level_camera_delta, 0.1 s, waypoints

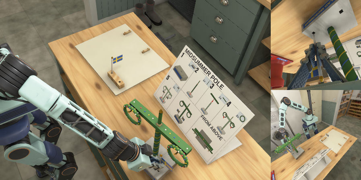R 94 1059 474, 54 83 15, -25 -1 97, 6. Base. Camera 1168, 1 79 62, 100 -1 0

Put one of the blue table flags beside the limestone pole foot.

R500503501500499501494 B500500499
